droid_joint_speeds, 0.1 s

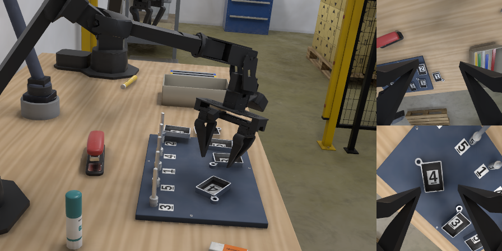R joints 27 35 68 -7 89 -30, 491 -281 74, -13 -20 -97, -84 54 0, 60. L joints 62 26 49 4 103 54, 272 39 246, -4 -6 -100, 16 99 -6, 66. Camera 488 -1099 472, -7 92 -38, 99 11 8

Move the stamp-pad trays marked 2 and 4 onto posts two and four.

[-0.07, 0.05, 0.10, -0.05, -0.16, -0.21, 0.09, 0.00, 0.00, 0.00, 0.00, 0.00, 0.00, 0.00]
